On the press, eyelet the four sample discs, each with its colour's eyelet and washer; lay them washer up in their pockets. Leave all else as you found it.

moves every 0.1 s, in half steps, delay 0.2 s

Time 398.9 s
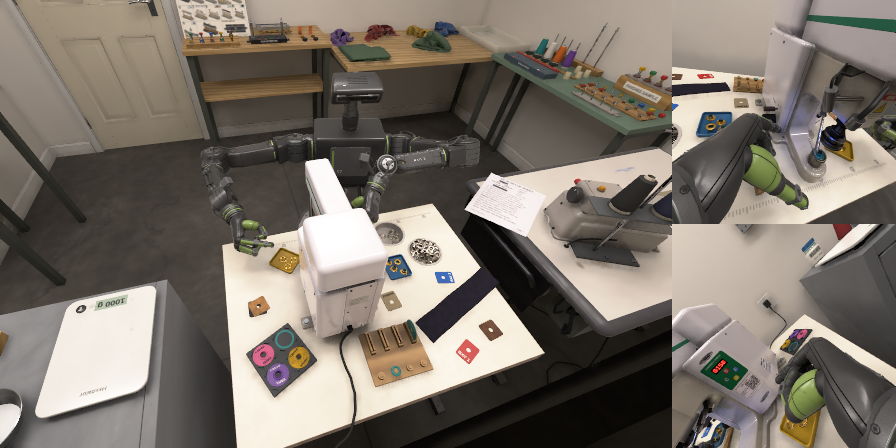C547 R461661381595518475474500403000t521544580i517548625m506544574r490540566l478539560e393670486 L514667407426563475470503595071t515512623i516395624m506457574r490460566l479461559e614638468

L560486486496516482500t500485501i500513501
L569484483492522476500t500488500i500513500
L575482481492524472500t499488500i499513500
L578484482492524472500t499487500i499513500e532502529
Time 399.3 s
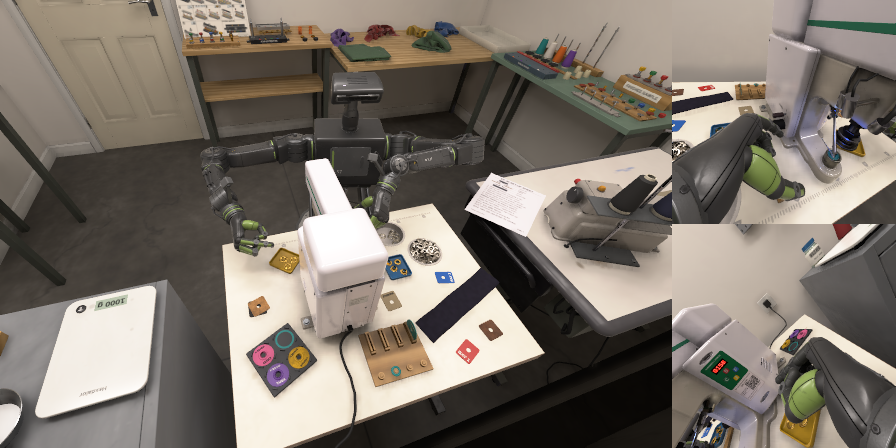C547 R461661381595518475474500403000t521544580i517548625m506544574r490540566l478539560e393670486 L523665405432570480480508598051t515498624i516407625m506457574r490460566l479461559e619639471

L577484483492524472500t500487500i500513500
L577482483491524470500t500489500i500512500
L577484483491526470500t500491500i500512500
L577486483492526472500t500492500i500512500
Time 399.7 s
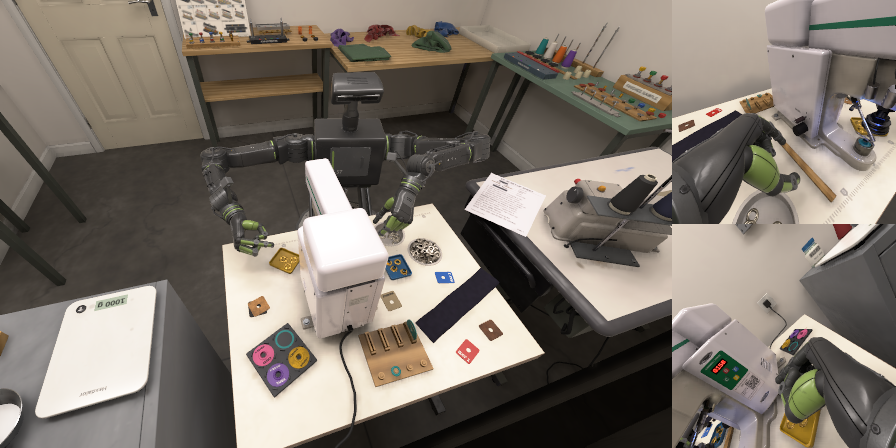C547 R461661381595518475474500403000t521544580i517548625m506544574r490540566l478539560e393670486 L540662401445582487500516599028t515483624i515424625m506457574r490460566l479461559e626640478

L574484482492524472500t500491500i500505500
L574484482491524470500t500497500i500503500e506502506
L577484483491526470500t501496499i501505499m500500499r500500499l500500499e505502504
L577482483490526473500t500496500i500503500m500499500r500500501l501500500e503502501
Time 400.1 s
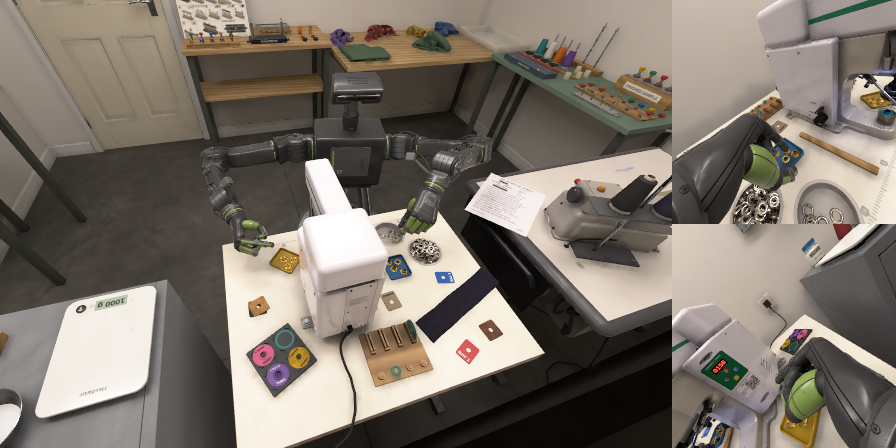C547 R461661381595518475474500403000t521544580i517548625m506544574r490540566l478539560e393670486 L557660397462592491522519596012t515473625i515435625m506457574r490460566l479461559e630643479

L575486484492524472500t500496499i500503499m500500499r500500499
L575486484491524470500t500498500i500499500m500500501r500500501l500500501
L573484485491524470500t500498499i500503499m500500499r500500499l500500499
L575484484492524472500t500502501i500498501m500500501r500500501l500500501
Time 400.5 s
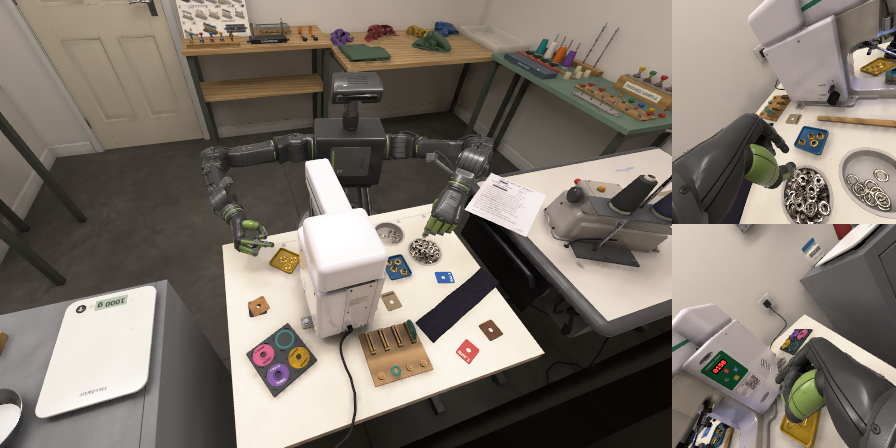C547 R461661381595518475474500403000t521544580i517548625m506544574r490540566l478539560e393670486 L575657394480598491543517589006t515469624i515439625m506456574r490460566l479461559e630643480

L575486484492524472500t500498500i500502500m500500499r500500499l500500499
L575486484491524470500t500497500m500500497r500499498l500499498
L575486484492524472500t500499500i500499500m500500501r500499500l501500500e483486492
L569486485491522475500t500501500m500500502r500500501l500500501
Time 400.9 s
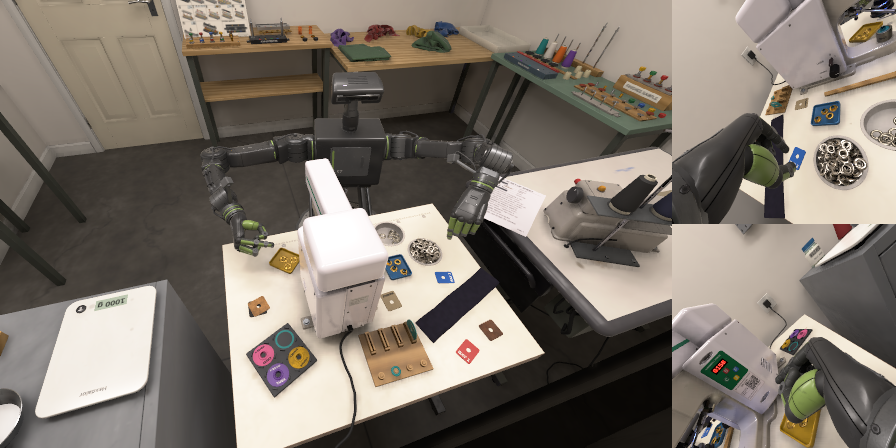C547 R461661381595518475474500403000t521544580i517548625m506544574r490540566l478539560e393670486 L592654390499599487561511578006t515468624i516439625m506456573r490460565l479461559e629643478

L555488489492518479500m500500502
L538492493495512484500
L520494497
hold
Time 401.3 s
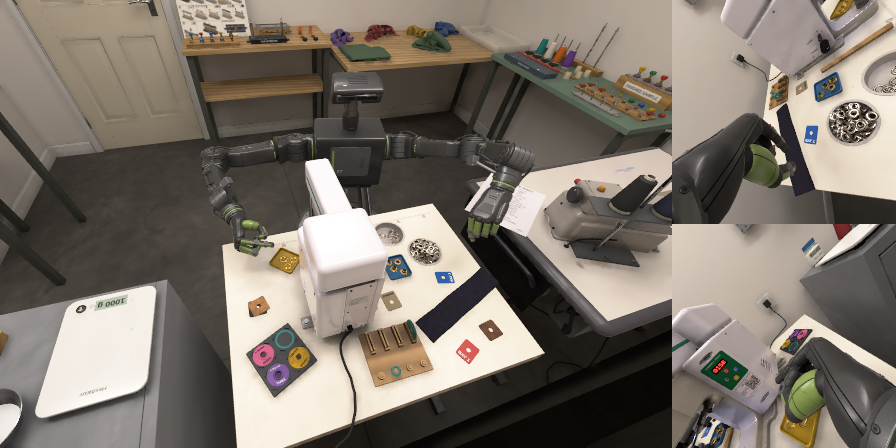C547 R461661381595518475474500403000t521544580i517548625m506544574r490540566l478539560e393670486 L605652387513597481573503568006t515468624i516438625m507456574r490460566l478461559e625641476

L502498503499500498500
L499498503
L501498502500500500500
hold
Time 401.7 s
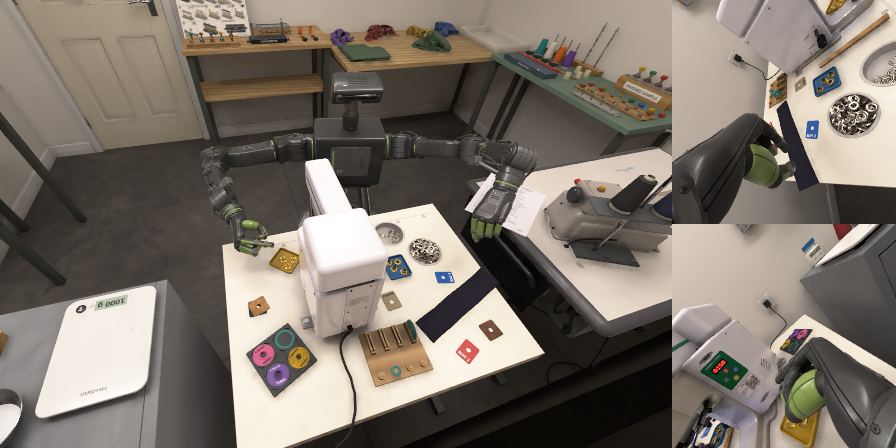C547 R461661381595518475474500403000t521544580i517548625m506544574r490540566l478539560e393670486 L607652387516597480574502567006t515468624i516438625m507456574r490460566l478461560e625641475

hold
B501500499
B508497490
B521492473
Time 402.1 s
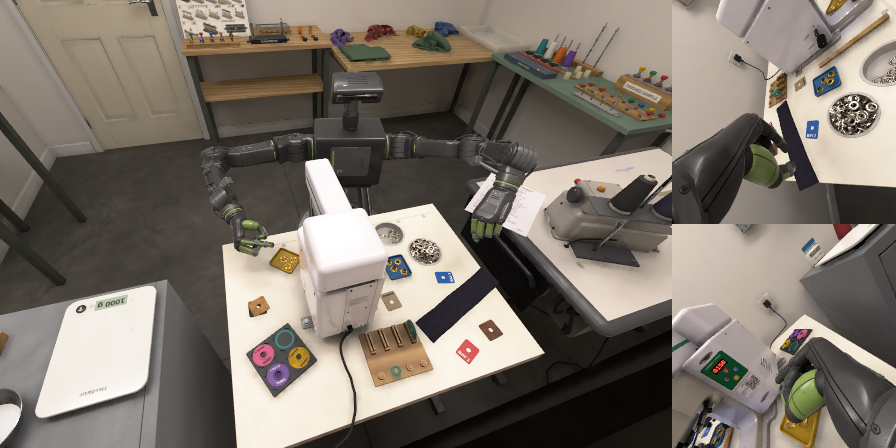C547 R461661381595518475474500403000t521544580i517548625m506544574r490540566l478539560e393670486 L607652387516597480574502567006t515468624i516438625m507456574r490460566l478461560e624641475

B534487455
B543483444
B547482439
B545483442
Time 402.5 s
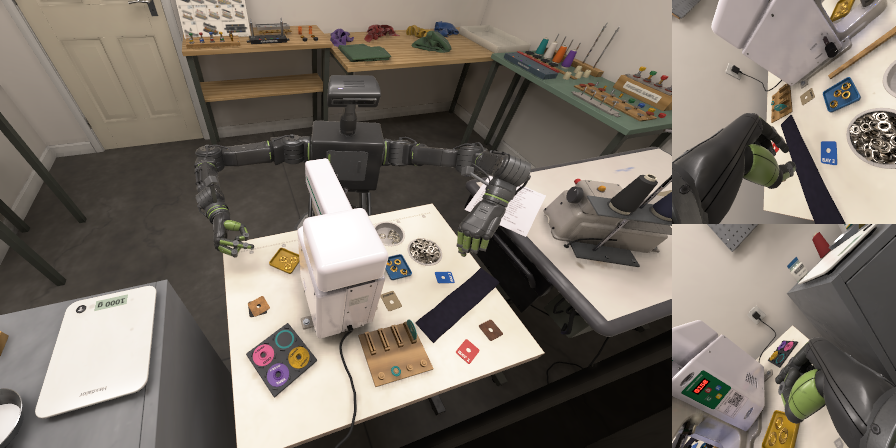C547 R444661377592518465465500406000t521544580i517548625m506544574r490540566l478539560e387670487 L590652369513597478580502559007t515468624i516438625m507456574r490460566l478461560e618641459

B538485451
B526490466
B511496484
hold
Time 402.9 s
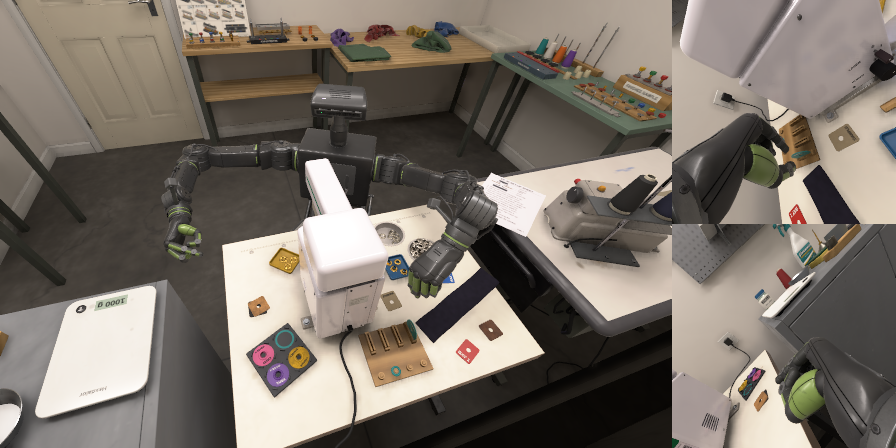C547 R413661372586518451450500413000t521544580i517548625m506544574r490540566l478539560e375670491 L555652340510597477589501546007t515468624i516438625m507456574r490460566l478461560e597641424

hold
hold
hold
hold
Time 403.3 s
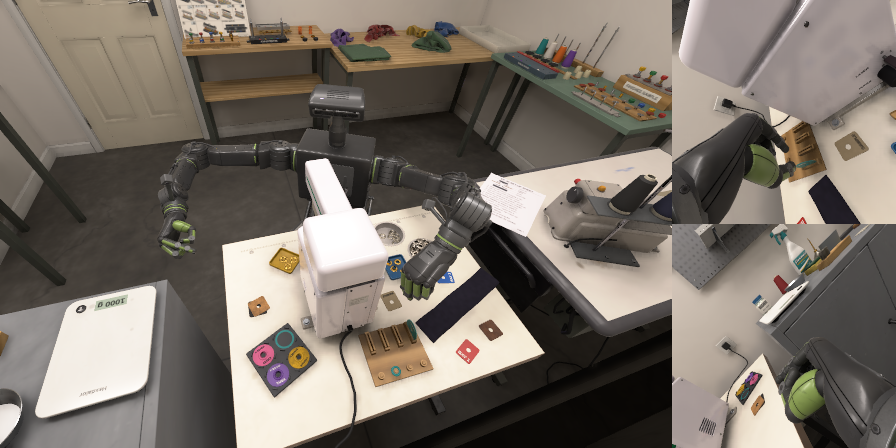C547 R411660374585518450449500414000t521544580i517548625m506544574r490540566l478539560e373670492 L553651339510597476589502545007t515468624i516438625m507456574r490460566l478461560e594641419

hold
hold
hold
hold
L505510492496508498500
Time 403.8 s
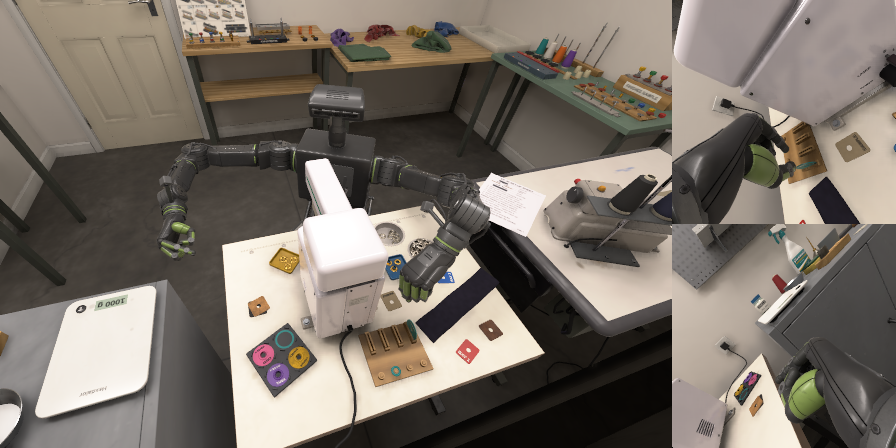C547 R411661373585518450449500414000t521544580i517548625m506544574r490540566l478539560e373670492 L553652339510597477590502544007t515468624i516438625m507456574r490460566l478461560e593641419

L507524481493516497500
L509542473490522495500
L510552470489524493500
L510550478492518495500
